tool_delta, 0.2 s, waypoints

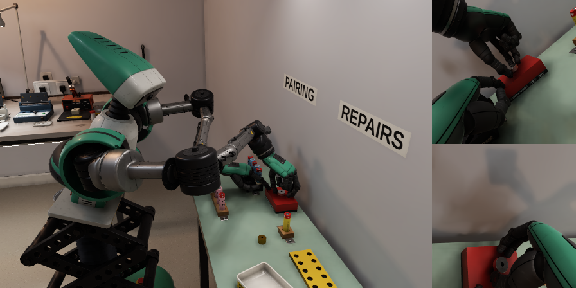R 210 552 916, 0 100 -1, 91 -1 -42, 30, tips 16 24 125, 24 69 125, 6 69 125, -10 41 65, -21 39 59. L 114 587 963, 41 91 -1, -91 41 -2, 0, tips 33 -78 95, 29 -110 122, 5 -40 64, -10 -38 59, -22 -38 54. Base. Camera 1402, 0 39 92, 100 1 0

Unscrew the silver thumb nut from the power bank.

R500500500500499551501t500500500i500500500m500500500r500499501l500500500 L499503506497499500500t500500500i499510503m500499500r500500500l500500500 B500500500
